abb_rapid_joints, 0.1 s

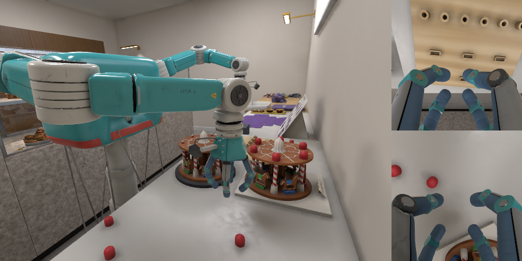R joints 78 33 -73 70 85 -86 -49, 544 -142 971, -1 -1 -100, -19 98 -1, 47, tips 0 -30 123, 30 0 123, 0 30 123, -30 0 123. L joints 98 95 -108 104 -74 73 -22, 403 480 1058, -1 -1 -100, 72 -70 0, 26, tips 0 19 123, 20 0 123, 0 -20 123, -19 0 123. Torso joints 517. Base. Camera 671 -536 1224, -45 85 -27, 89 45 -5
T_ROB_R: MoveAbsJ [78.1,32.7,-72.6,70.0,84.5,-86.0,-49.1], vmax, fine, tool0;
T_ROB_R: g_MoveTo 47.1;
T_ROB_R: Set_thumb [0.0,-30.3,122.7];
T_ROB_R: Set_index [30.5,0.0,123.1];
T_ROB_R: Set_middle [0.0,30.2,122.7];
T_ROB_R: Set_ring [-30.4,0.0,123.1];
T_ROB_L: MoveAbsJ [98.4,95.0,-107.7,103.8,-74.0,73.2,-22.1], vmax, fine, tool0;
T_ROB_L: g_MoveTo 25.7;
T_ROB_L: Set_thumb [0.0,19.2,123.2];
T_ROB_L: Set_index [19.7,0.0,123.3];
T_ROB_L: Set_middle [0.0,-19.8,122.9];
T_ROB_L: Set_ring [-19.1,0.0,122.7];
Set_torso [517.1];
Set_base [0.0,0.0,0.0];

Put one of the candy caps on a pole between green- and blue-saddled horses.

T_ROB_R: MoveAbsJ [76.5,33.2,-72.5,63.6,83.7,-84.0,-56.0], vmax, fine, tool0;
T_ROB_R: g_MoveTo 46.8;
T_ROB_R: Set_thumb [0.0,-29.8,122.6];
T_ROB_R: Set_index [30.6,0.0,123.0];
T_ROB_R: Set_middle [0.0,30.3,122.7];
T_ROB_R: Set_ring [-29.9,0.0,123.0];
T_ROB_L: MoveAbsJ [98.5,95.0,-107.7,103.8,-74.0,73.3,-22.1], vmax, fine, tool0;
T_ROB_L: g_MoveTo 25.8;
T_ROB_L: Set_thumb [0.0,19.3,123.2];
T_ROB_L: Set_index [19.6,0.0,123.0];
T_ROB_L: Set_middle [0.0,-19.9,122.9];
T_ROB_L: Set_ring [-19.7,0.0,122.2];
Set_base [0.2,0.0,0.0];
